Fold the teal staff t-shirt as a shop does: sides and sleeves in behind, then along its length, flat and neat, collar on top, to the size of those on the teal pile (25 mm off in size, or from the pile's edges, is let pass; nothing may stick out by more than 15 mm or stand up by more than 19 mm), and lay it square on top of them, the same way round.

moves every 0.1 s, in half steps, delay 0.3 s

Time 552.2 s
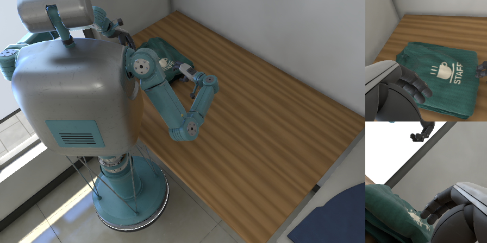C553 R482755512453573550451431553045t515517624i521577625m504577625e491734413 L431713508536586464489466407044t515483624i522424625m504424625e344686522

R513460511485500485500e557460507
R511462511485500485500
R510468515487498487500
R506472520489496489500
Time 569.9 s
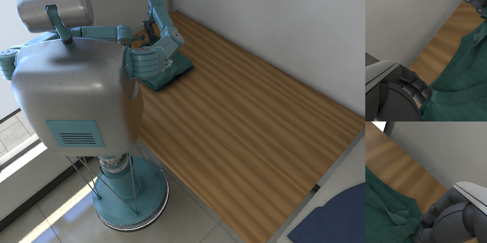C553 R444753586513598484437521575000t515538625i522550626m503548624e476704510 L413760555504600494551493414045t515483625i521424625m504424625e354697518

hold
hold
hold
hold
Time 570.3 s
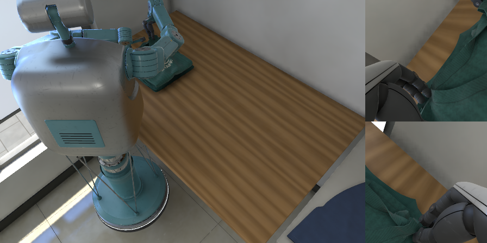C553 R444753586513598484437521575000t515538625i522550626m503548624e476704509 L413761555504600494551493414045t515483625i521424625m504424625e354699517

Lt500499499
hold
hold
hold
hold
hold
hold
hold
Lt499500500
Lt499500501
hold
hold
hold
Lt500499500
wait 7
Li499500500
Lt500499499
hold
hold
Li500500501
hold
Li501500500
hold
hold
Lt500500501i500501500
L500502500t500496500i500505500m500505500
hold
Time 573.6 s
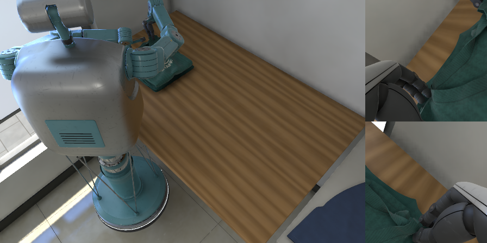C553 R444753586513598484437521575000t515538625i522550626m503548624e476704509 L413761555504600494551493414044t515483624i521424626m504424625e354699517

Lt500495500i500506500
Lt500496500i500506500m500505500
Lt500496500i500506500
Lt500496500i500506500m500505500
Lt500496500i500506500m500505500
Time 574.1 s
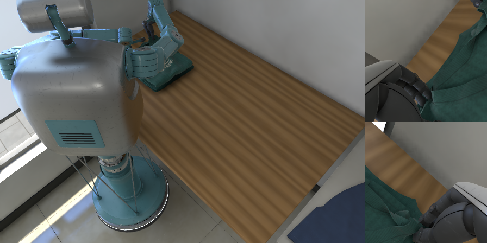C553 R444753586513598484437521575000t515538625i522550626m503548624e476704509 L413762555504600494551493414033t515479624i521431626m504430625e354699517

Lt500495500i500507500m500505500
Lt500495500i500507499m500505500
Lt500495500i500507499m500505500
Lt500494500i500507499m500505500
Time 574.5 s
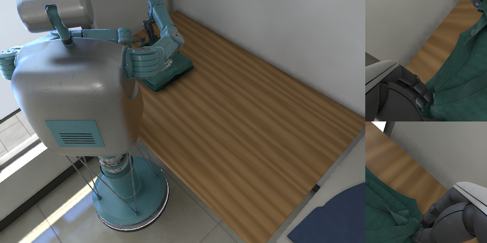C553 R444753586513598484437521575000t515538625i522550626m503548624e476704509 L413762555504600494551493414024t515475625i521437626m504436625e354699517

Lt500494500m500505500
Lt500494500i500505500m500505500
Lt500493499i500505500m500505500
Lt500493499i500506500m500505500
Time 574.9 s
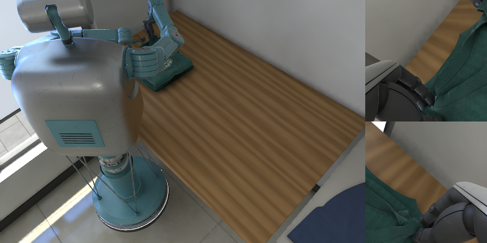C553 R444753586513598484437521575000t515538625i522550626m503548624e476704509 L413762555504600494551493414015t515471625i521443626m504441625e354699517

Lt500492499i500507499m500505500
Li500507499m500505500
Lt500494499i500507498m500506499
Lt500498499m500506499
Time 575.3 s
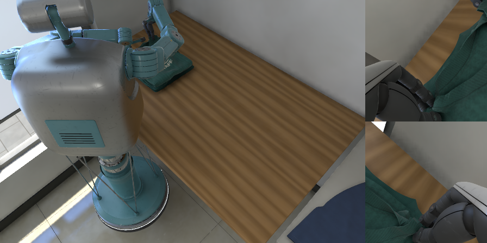C553 R444753586513598484437521575000t515538625i522550626m503548624e476704509 L413762555504600494551493414004t515466625i522447626m504447626e354699517

Lt501489497i499507497m500504498
Lt502475491i498514494m500507496
Lt504464485i497520490m501510494
L502502500t504463483i496520489
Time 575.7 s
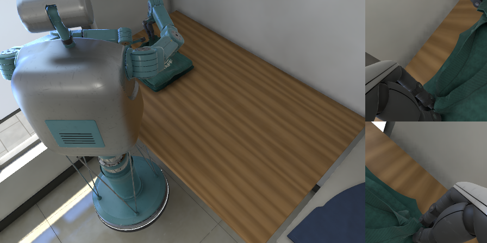C553 R444753586513598484437521575000t515538625i522550626m503548624e476704509 L413762555504600494551493414002t515468625i522451625m504450626e354699517

Lt504463483i494519490m501511494
L502504500i496522488
hold
hold
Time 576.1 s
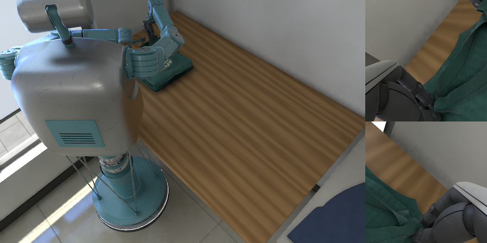C553 R444753586513598484437521575000t515538625i522550626m503548624e476704509 L413762555504600494551493414000t514465625i521450625m505451625e354699517

L500502498
hold
hold
L502502500
hold
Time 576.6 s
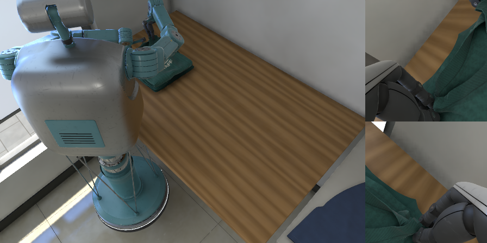C553 R444753586513598484437521575000t515538625i522550626m503548624e476704509 L413762554504600494551493414000t514465625i521450625m503451625e354700516

hold
L502502500
hold
L502502498
hold
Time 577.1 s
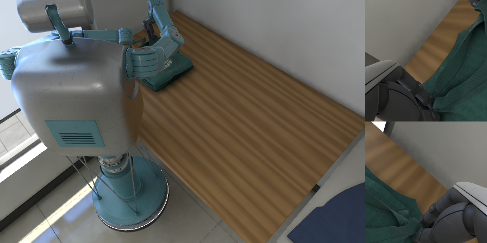C553 R444753586513598484437521575000t515538625i522550626m503548624e476704509 L413762554504600494551493414000t514465625i521450625m503451625e355700516

hold
L502504500
hold
hold
hold
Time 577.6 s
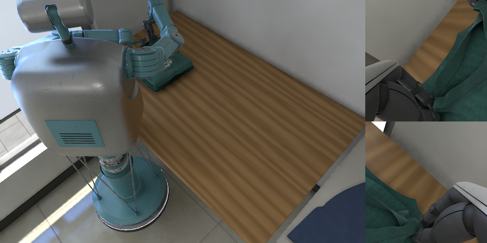C553 R444753586513598484437521575000t515538625i522550626m503548624e476704509 L414762554504600494551493414000t514465625i521450626m503451625e355700516

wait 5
L498496500
L496490502498500498500
L494486505
L495484507498500498500
L493480507496500498500
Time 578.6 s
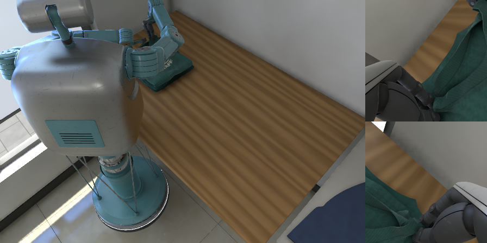C553 R444753586513598484437521575000t515538625i522550626m503548624e476704509 L414762554504600494551493414000t514465625i521450626m503451625e354700517

L493480507496500498500
L492484505496500498500
L494488505
L496492502
